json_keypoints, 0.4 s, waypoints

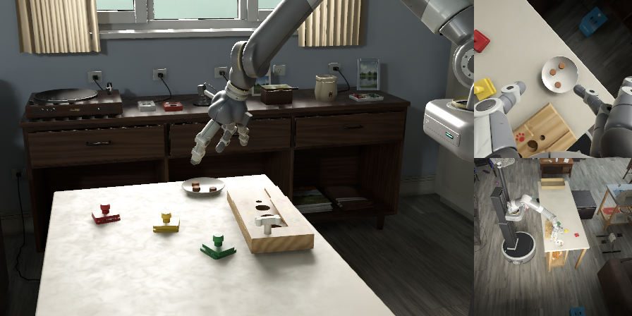R 676 -215 131, 36 -23 -90, -54 -84 0, 93, tips 0 -65 176, 30 125 157, 0 51 178, -30 125 157. Base. Camera 676 1216 563, -5 -95 -30, -100 5 0
{"arm": {"points": [632.8, -186.4, 239.6, 706.7, -167.1, 131.2, 645.5, -262.1, 131.4], "thumb": [0.0, -65.3, 176.0], "index": [30.3, 125.0, 156.8], "middle": [0.0, 51.0, 177.9], "ring": [-30.3, 124.5, 156.9]}, "base": [0.0, 0.0, 0.000]}

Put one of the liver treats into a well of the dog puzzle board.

{"arm": {"points": [679.5, -238.1, 179.2, 732.8, -232.2, 64.7, 680.3, -292.3, 64.9], "thumb": [0.0, -50.5, 176.1], "index": [30.3, 124.6, 157.0], "middle": [0.0, 30.4, 160.2], "ring": [-30.3, 124.1, 157.3]}}
